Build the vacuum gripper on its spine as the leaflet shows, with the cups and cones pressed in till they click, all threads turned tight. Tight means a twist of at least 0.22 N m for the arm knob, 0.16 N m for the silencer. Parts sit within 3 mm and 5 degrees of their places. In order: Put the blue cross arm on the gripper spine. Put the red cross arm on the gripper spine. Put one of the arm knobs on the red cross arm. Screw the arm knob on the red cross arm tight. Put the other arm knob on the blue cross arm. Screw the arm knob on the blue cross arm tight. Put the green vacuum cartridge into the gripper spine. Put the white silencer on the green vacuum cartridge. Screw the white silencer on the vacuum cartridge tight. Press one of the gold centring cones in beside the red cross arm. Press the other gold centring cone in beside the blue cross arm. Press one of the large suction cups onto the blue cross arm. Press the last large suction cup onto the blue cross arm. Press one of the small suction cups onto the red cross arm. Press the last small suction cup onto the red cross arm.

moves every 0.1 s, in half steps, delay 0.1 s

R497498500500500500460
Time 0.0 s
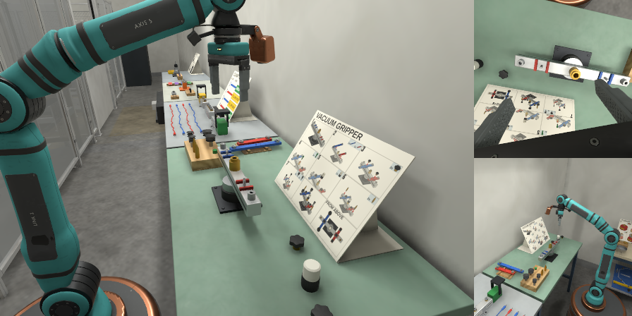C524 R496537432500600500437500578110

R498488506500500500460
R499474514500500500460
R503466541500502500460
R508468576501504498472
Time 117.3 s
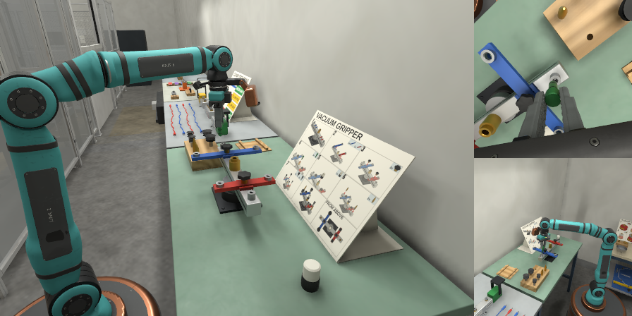C524 R486575495500600501511500599019

R542474366498452498500
R541486366498456498500
R541496366498458500500
R537508372498466500500
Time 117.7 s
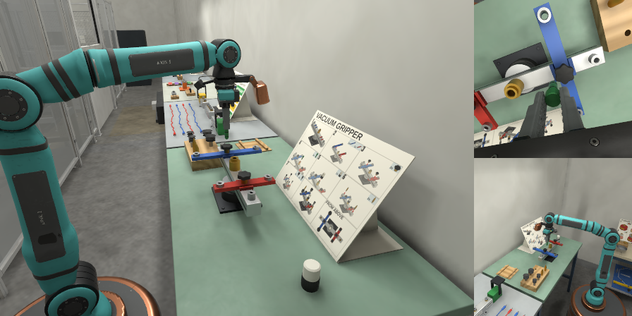C524 R493571473500600501484499599019

R534518384498472500500
R523530417499482498500
R514536452
R504530480
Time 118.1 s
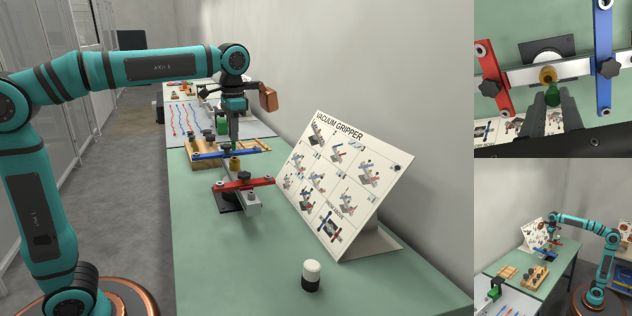C524 R498575455500600500468500595019

hold
R498504499500500500500
hold
hold
hold
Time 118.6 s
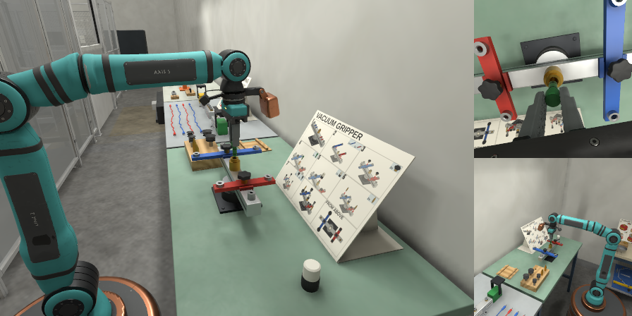C524 R499578453500600500468500595019

hold
R498500499
R498502499
R498506499
R497510501
R496512501
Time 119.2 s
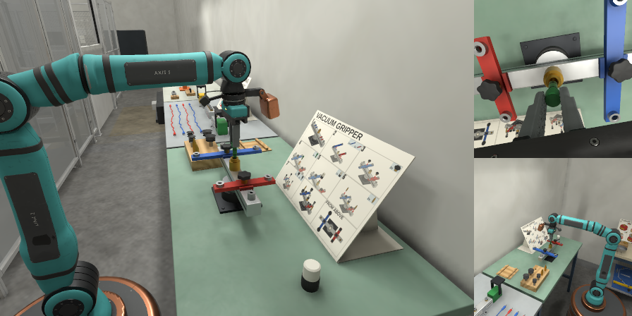C524 R499579453500600500468500595019

R496512499
R496512499
R498512499
R498514499
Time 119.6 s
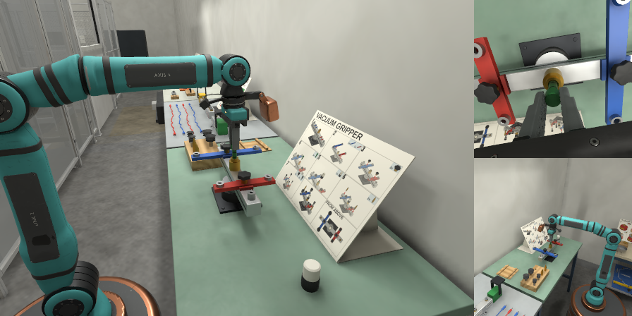C524 R499582453500600500468500595019

R498514499
R498512499
R498512499
R498512499
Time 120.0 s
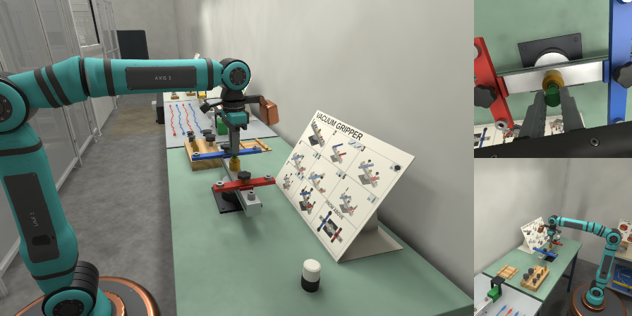C524 R499584453500600500468500595019

R498512499
R498512499
R498512499
R498512499
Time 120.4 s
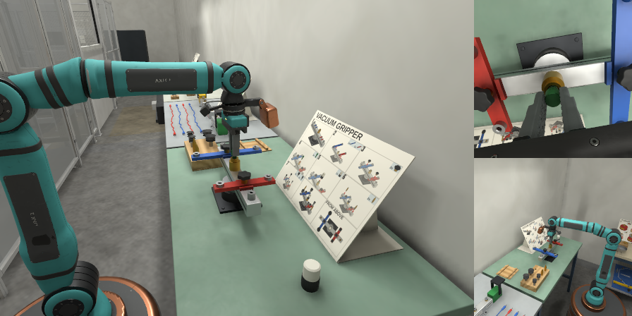C524 R499586453500600500468500595019

R498512499
R498512499
hold
hold
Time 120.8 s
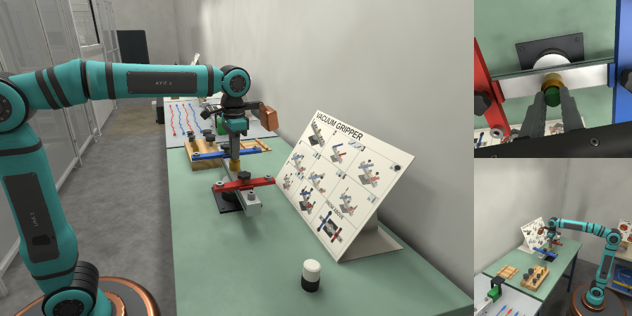C524 R499589453500600500468500595019

hold
R498502499500500500535
hold
hold
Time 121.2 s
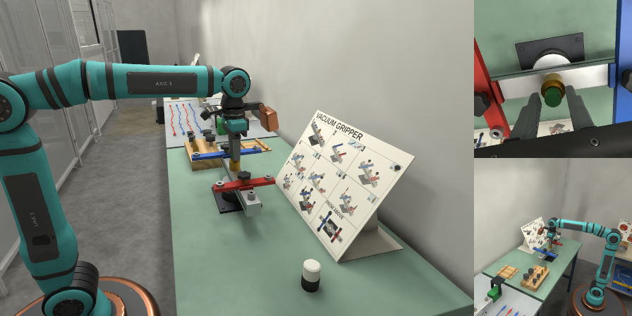C524 R499589453500600500468500595045

hold
R498488499
R498472499
R504456487500498500500
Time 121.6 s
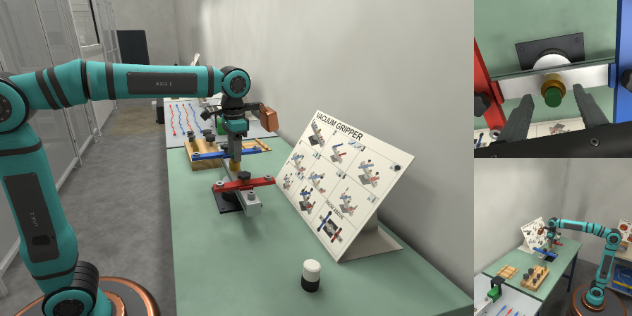C524 R499589453500600500468500595054

R515446461500494500500
R530452430500490500500
R543466403500484500500
R550482386500480500500
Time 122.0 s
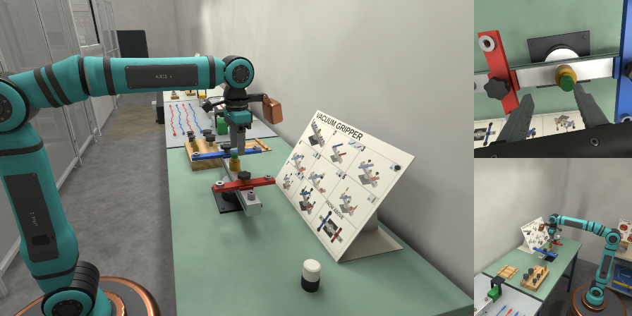C524 R502581446500600500464500593054

R554492379500478500500
R555496378498476499500
R554498377498474499500
R554498377498472499500
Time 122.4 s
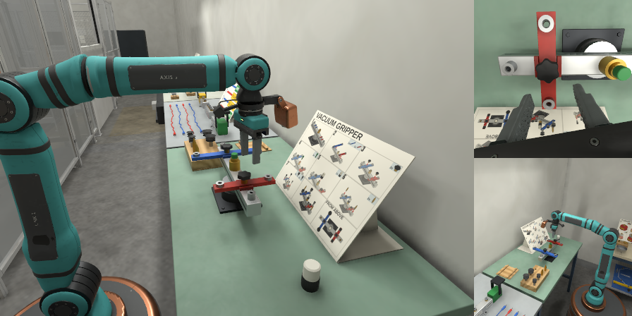C524 R511580426500600501452499588054

R554500376498470499500
R554504376498470499500
R555510378498470499500
R553518380498470499500
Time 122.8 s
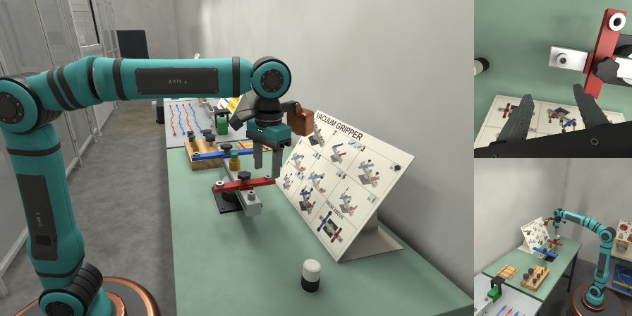C524 R521580405500600501438499578054

R553528383498470499500
R551538384499470499500
R550546387497472500500
R548554390497474500500
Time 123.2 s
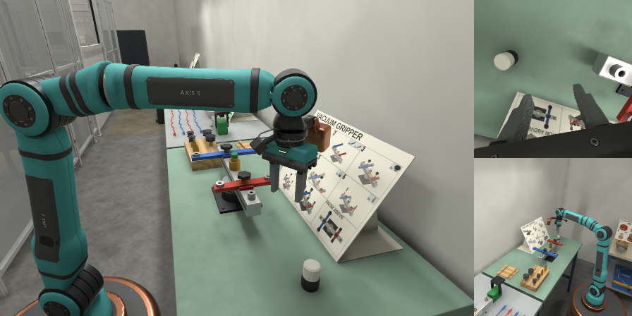C524 R530586385500600501425500566054

R547564395497476500500
R541574407499480498500
R533582424500484500500
R522578447500488500500
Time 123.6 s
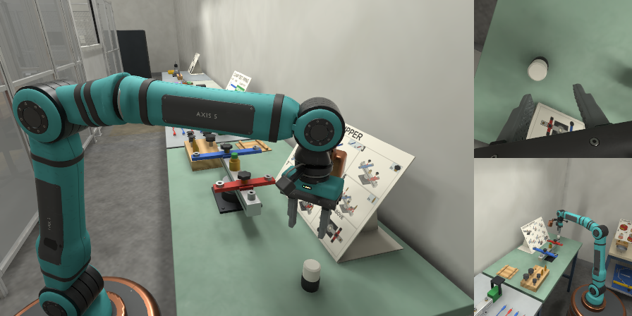C524 R539597368500600500417500555054

R511564469
R503542486
R498522497
R497506499
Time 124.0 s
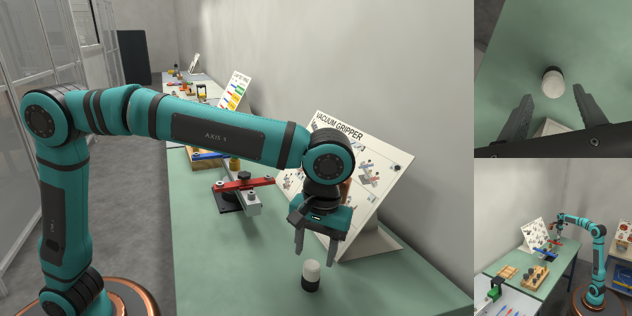C524 R541608362499600500414499552054

hold
R498496501
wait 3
R497496502
hold
hold
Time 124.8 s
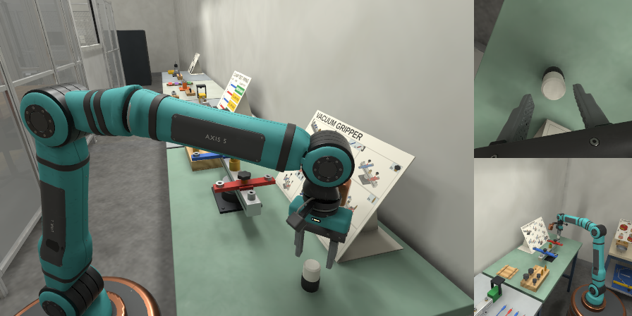C524 R541608363500600500415500552054

R496512500
R495532499
R495556499
R496568500
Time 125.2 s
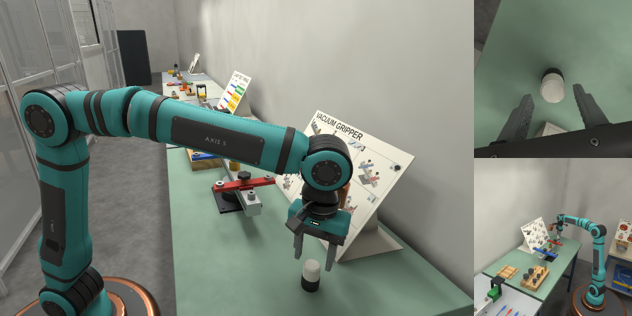C524 R541612363500600500415500552054

R498564501
R498554501
R497532499
hold
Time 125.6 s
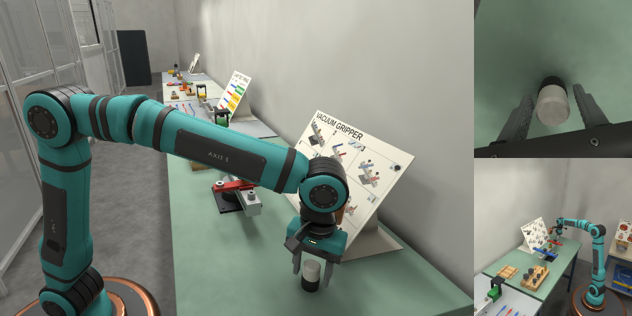C524 R541623363500600500415500552054

hold
hold
R498498501500500500460
R498498501500500500460
R498498501500500500460
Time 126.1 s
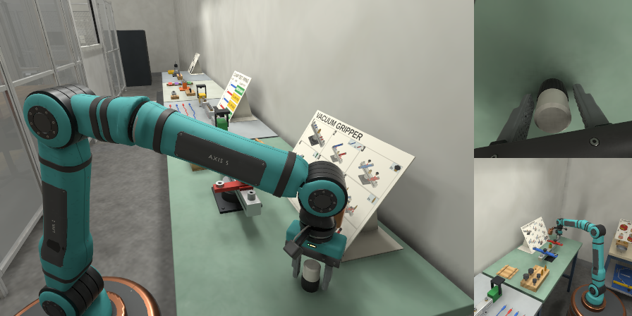C524 R541624362500600500415500552044

R497496499499500498490
R497494499499500498490
R496478500500498500490
R495458503500494500500
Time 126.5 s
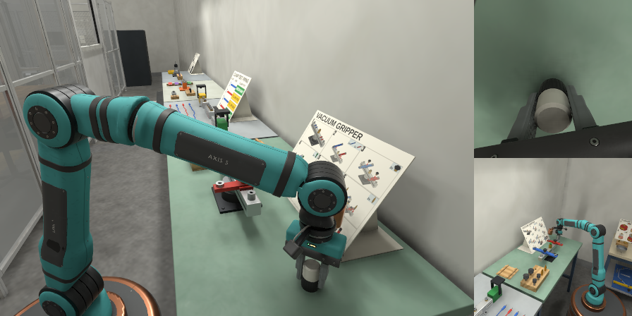C524 R541624362500600500415500552037

R493424511500484500500
R489396521500470500500
R480378539500456500500
R472376556500446500500
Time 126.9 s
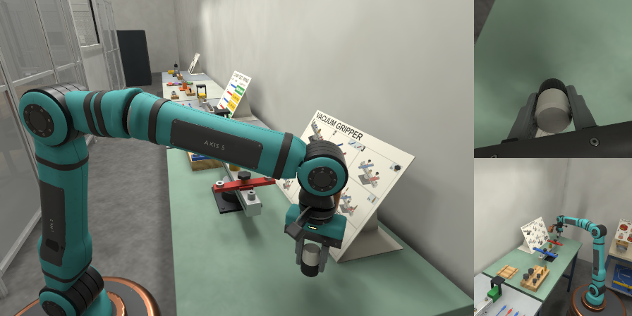C524 R540611364500600500409500542037

R463384576500436500500
R454394591500430500500
R449406602500424500500
R446418609500420502500
